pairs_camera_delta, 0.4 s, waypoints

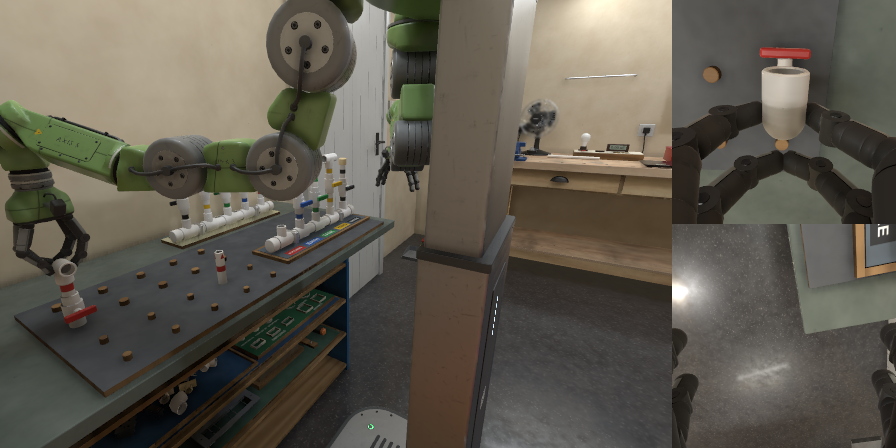R 227 -146 1274, 2 95 32, -74 -20 64, 126, tips 18 -74 147, 18 74 147, -18 74 147, -18 -74 147. L -543 76 666, 2 95 32, -54 27 -80, 22, tips 18 19 146, 18 -20 146, -18 -6 142, -18 6 142. Base. Camera 417, -2 -95 -31

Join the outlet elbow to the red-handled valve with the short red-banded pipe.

R: position x=+0 y=+0 z=+0 index index_x=+0 index_y=+0 index_z=+0 middle middle_x=+0 middle_y=+0 middle_z=+0 | L: position x=+1 y=+10 z=+4 grip=-15 thumb thumb_x=+0 thumb_y=-17 thumb_z=-7 index index_x=-1 index_y=+24 index_z=-10 middle middle_x=+0 middle_y=+9 middle_z=-4 ring ring_x=+0 ring_y=-9 ring_z=-4 | base forward=+0 left=+0 turn_left=+0.0
